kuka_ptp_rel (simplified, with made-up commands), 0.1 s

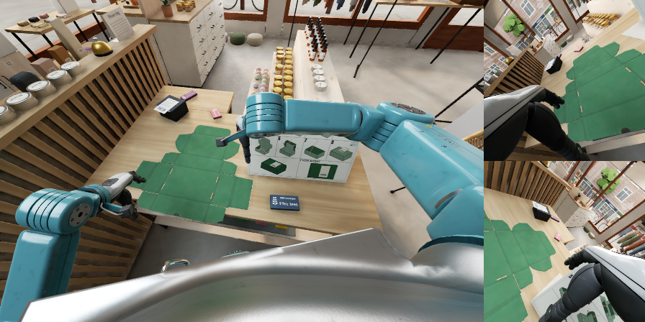R joints 72 31 -77 123 38 -98 82, 438 -81 1051, 0 0 -100, 100 0 0, 96, tips 15 -12 123, 21 106 124, 4 106 125. L joints -5 28 -2 139 18 -89 22, 362 269 965, 0 0 -100, -100 0 0, 96, tips 15 12 123, 21 -106 124, 4 -106 125. Torso joints 396. Base. Head -10 55. Camera 111 -13 1441, 56 -10 -82, -18 -98 0

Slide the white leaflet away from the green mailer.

; hold
